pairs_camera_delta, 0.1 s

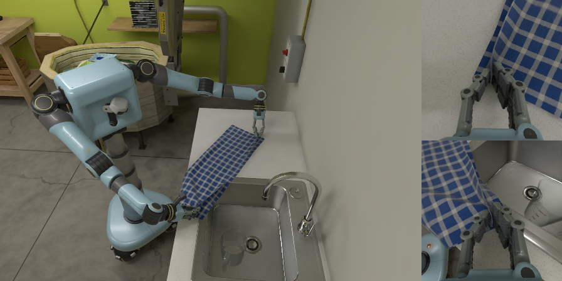R -66 309 1264, 69 11 72, 56 55 -62, 2. L 276 -29 1647, -3 99 12, -97 -6 24, 2. Camera 2031, -1 -74 -68

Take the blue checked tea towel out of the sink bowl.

R: position x=+5 y=+2 z=-3 rotation rx=+3.3 ry=+0.5 rz=+3.1 grip=+15 | L: position x=+5 y=+2 z=-3 rotation rx=+0.2 ry=-4.3 rz=-0.5 grip=+15
